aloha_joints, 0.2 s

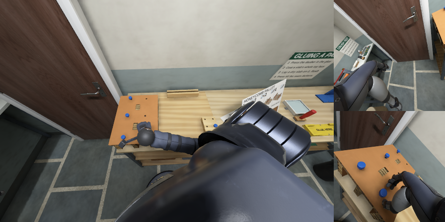R joints 1 15 -43 119 -20 -90 57, 402 -94 135, 0 -1 -100, 96 -27 0, 37, tips 15 21 124, 24 73 125, 6 73 125, -10 39 64, -22 40 57. L joints 41 108 -67 131 54 -33 49, 380 420 299, 0 0 -100, -100 0 0, 96, tips 15 12 123, 21 -106 124, 4 -106 125, -13 -107 122, -28 -104 102. Torso joints 916. Base. Head -38 55. Camera 107 -43 767, 45 -35 -82, -61 -79 0
[0.721, 1.882, -1.162, 2.287, 0.945, -0.583, 0.849, 1.00, 0.015, 0.012, 0.123, 0.021, -0.106, 0.124, 0.004, -0.106, 0.125, -0.013, -0.107, 0.122, -0.028, -0.104, 0.102, 0.022, 0.267, -0.745, 2.083, -0.351, -1.579, 0.999, 0.38, 0.015, 0.021, 0.124, 0.024, 0.073, 0.125, 0.006, 0.073, 0.125, -0.010, 0.039, 0.064, -0.022, 0.040, 0.057, 0.916, 0.000, 0.000, 0.000, -0.655, 0.966]

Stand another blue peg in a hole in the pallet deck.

[0.721, 1.882, -1.162, 2.289, 0.943, -0.585, 0.852, 1.00, 0.015, 0.012, 0.123, 0.021, -0.106, 0.124, 0.004, -0.106, 0.125, -0.013, -0.107, 0.122, -0.028, -0.104, 0.102, -0.018, 0.314, -0.672, 2.153, -0.335, -1.613, 1.013, 0.38, 0.015, 0.021, 0.124, 0.024, 0.073, 0.125, 0.006, 0.073, 0.125, -0.010, 0.040, 0.066, -0.021, 0.039, 0.060, 0.916, 0.000, 0.000, 0.000, -0.655, 0.966]
